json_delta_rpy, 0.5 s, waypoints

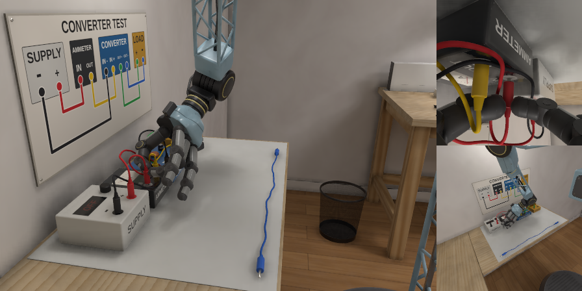R 667 267 75, 35 70 -62, -89 45 1, 4, tips 0 -16 159, 30 95 176, 0 12 162, -30 94 177. Camera 333 932 408, 24 -91 -35, -97 -26 0

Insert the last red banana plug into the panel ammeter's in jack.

{"arm": {"position": {"x": 1.9, "y": 3.5, "z": -1.9}, "rotation": {"roll": -0.1, "pitch": 0.1, "yaw": 0.0}, "grip": 0.10, "thumb": {"thumb_x": 0.0, "thumb_y": -3.6, "thumb_z": -1.0}, "index": {"index_x": 0.0, "index_y": 27.2, "index_z": -17.5}, "middle": {"middle_x": 0.0, "middle_y": 6.7, "middle_z": -1.7}, "ring": {"ring_x": 0.0, "ring_y": 27.9, "ring_z": -17.7}}}
